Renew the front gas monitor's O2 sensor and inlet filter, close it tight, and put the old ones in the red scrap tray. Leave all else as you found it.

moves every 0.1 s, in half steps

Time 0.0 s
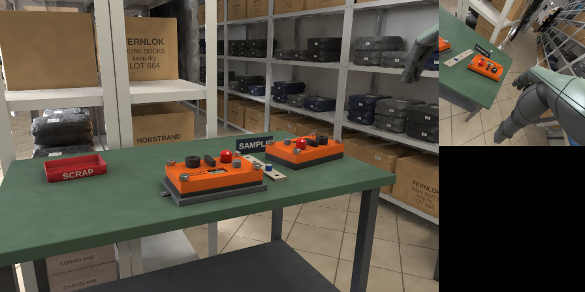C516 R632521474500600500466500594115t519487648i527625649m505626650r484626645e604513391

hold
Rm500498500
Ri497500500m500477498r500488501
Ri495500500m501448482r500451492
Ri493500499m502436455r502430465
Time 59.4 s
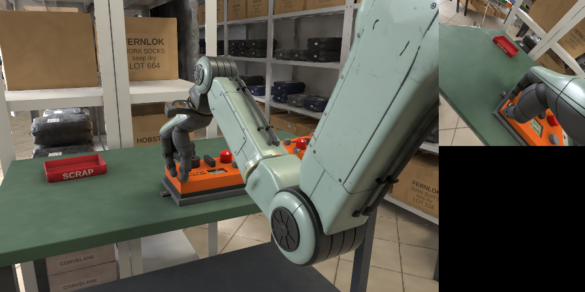C516 R477572446501600500438501579010t522535649i521576650m508552590r486549580e532556356

R552498533
R538498502
R500500472
R460500454
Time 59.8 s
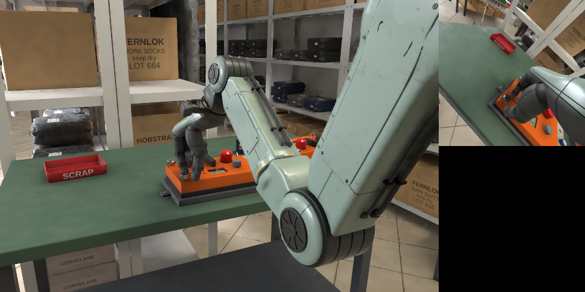C516 R482572445500600500439500579010t519537649i520579651m508552590r486549580e535557356

R448500467
R463502496
R500500528
R540500546
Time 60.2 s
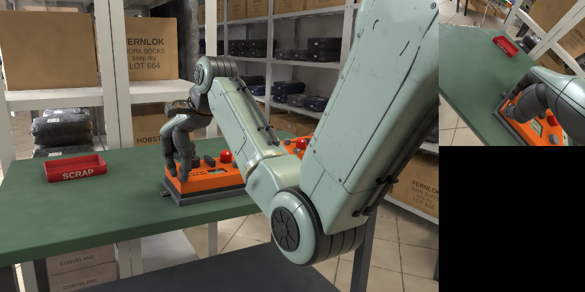C516 R477572446501600500438501579010t522535649i521576650m508552590r486549580e532556356

R552498533
R538498502
R500500472
R460500454
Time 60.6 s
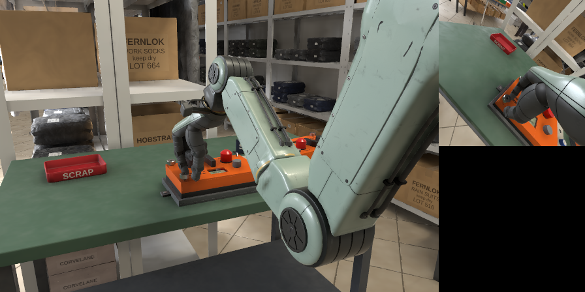C516 R482572445500600500439500579010t519537649i520579651m508552590r486549580e535557356

R448500467
R463502496
R500500528
R540500546
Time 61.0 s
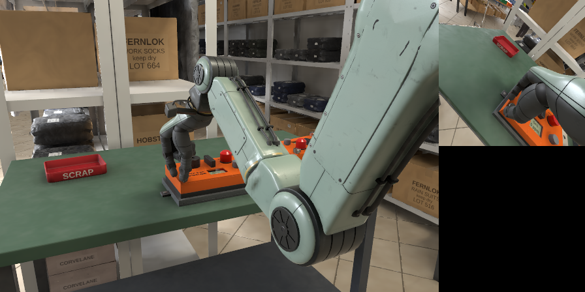C516 R477572446501600500438501579010t522535649i521576650m508552590r486549580e532556356

R550498532
R538498502
R500500472
R460500454
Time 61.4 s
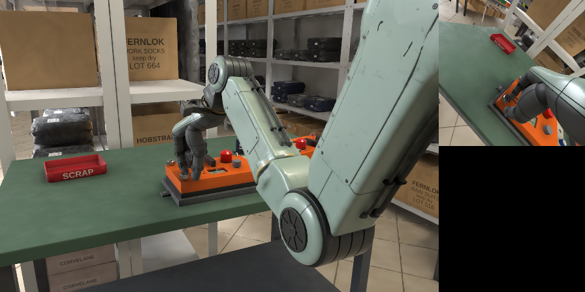C516 R482571445500600500439500579010t519537649i520579651m508552590r486549580e535557356

R448500467
R462502498
R500500528
R540500546
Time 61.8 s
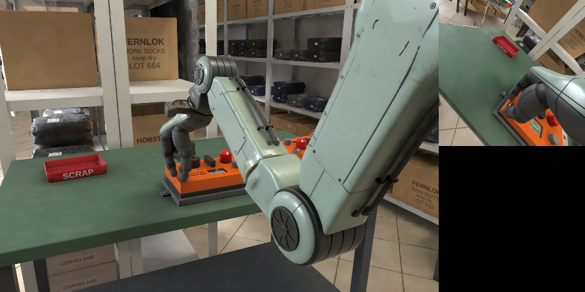C516 R477572446501600500438501579010t522535649i521576650m508552590r486549580e532556357

R547498540
R524498520
hold
hold
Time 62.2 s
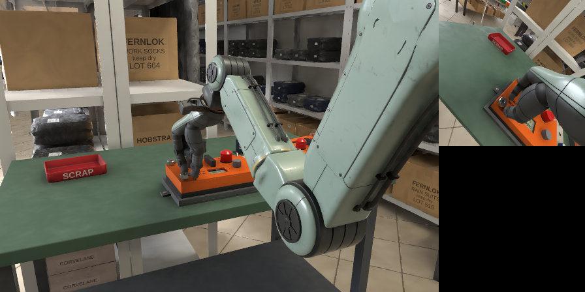C516 R482572450500600500439500579008t519537649i521576650m508552590r486549580e534555359

hold
hold
R511500489
R512500475
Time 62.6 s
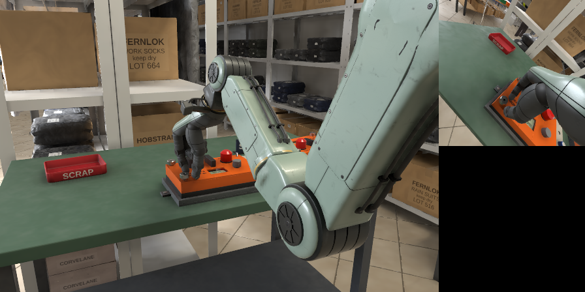C516 R483572448500600500439500579008t519537649i521576650m508552590r486549580e534556358

R483500461
R452500458
R452500479
R473500509i501495499
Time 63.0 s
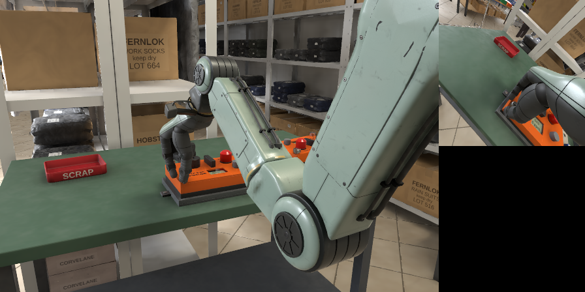C516 R476571442501600500439500579008t519537649i521576650m508552590r486549580e533557355

R516500536
R551500545
R550500521
R525500490
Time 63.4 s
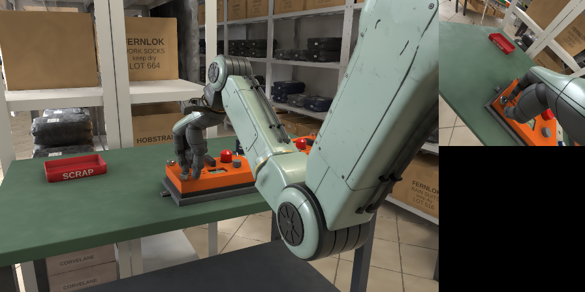C516 R483572448500600500439500579008t519536649i521575650m508552590r486549580e534556358

R482500463
R451500455i499500500
R450500479
R475500510
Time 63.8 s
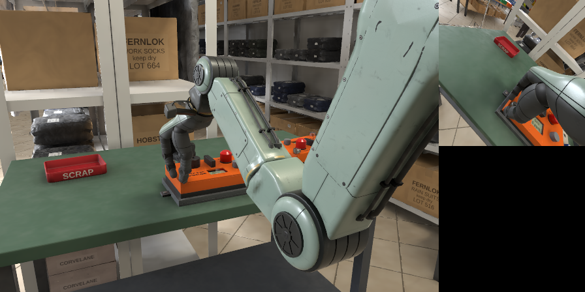C516 R475571442501600500439500579008t519537649i521576650m508552590r486549580e532557355

R516500536i500499500
R549500545
R548498521
R526500489
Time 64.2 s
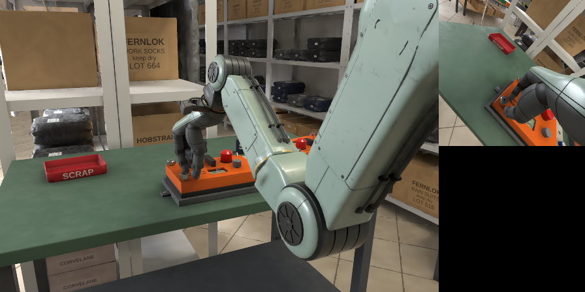C516 R483571448500600500439500579008t519536649i521576650m508552590r486549580e534556358

R484500464
R451500455
R450500479
R476500512
